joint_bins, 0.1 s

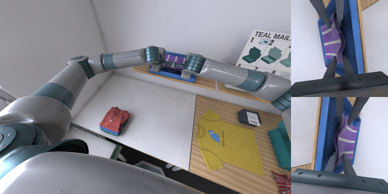R joints 80 24 -88 104 32 -79 -5, 760 -36 1215, 76 8 -64, 65 -3 76, 26. L joints 71 32 -75 107 32 -75 -21, 765 102 1216, 75 -13 -65, -65 3 -76, 25. Torso joints 941. Base. Head 18 52. Camera 129 24 1659, 58 19 -79, 31 -95 0

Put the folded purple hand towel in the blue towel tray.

129 129 129 131 133 125 127 55 129 129 129 131 131 125 128 55 128 128 128 128 128 128
